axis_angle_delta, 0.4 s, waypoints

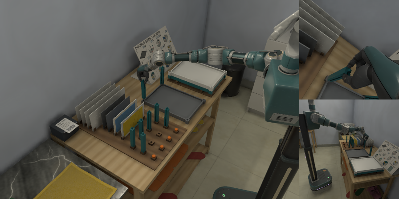R 755 -323 968, 0 1 -100, 93 -36 0, 6, tips 15 32 124, 15 62 126, 7 44 63, -10 42 56, -22 42 51. Base. Camera 373 1052 2010, 18 -74 -64, -97 -24 0

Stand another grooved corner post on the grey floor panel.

position: 0.0 0.0 -0.5; rotation: -0.40 -0.69 0.60 1.7; gripper: 0.0; thumb: 0.1 1.4 -0.4; index: 0.2 -1.3 -0.5; middle: 0.0 0.0 0.0; ring: 0.0 0.0 0.0; little: 0.0 0.0 0.0
